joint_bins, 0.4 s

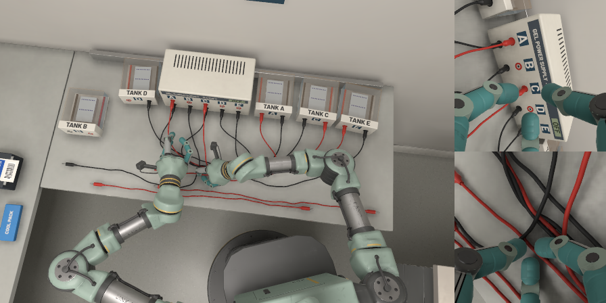R joints 70 10 -84 95 80 -69 -146, 495 153 18, 20 55 -81, -28 -76 -59, 10, tips 0 -13 147, 12 7 147, -11 6 147. L joints 94 57 -105 130 35 -69 -60, 588 214 189, 89 -19 -40, 43 14 89, 26, tips 0 21 146, 18 -11 146, -18 -10 147. Torso joints 306. Base. Camera 250 121 1242, 24 -5 -97, -22 -97 0

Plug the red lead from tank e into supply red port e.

127 129 128 129 127 129 128 0 128 134 128 124 126 128 133 125 128 128 128 128 128 128 128 128 46 128 128 128 128 128 128 128 128 128 128 128 128 128
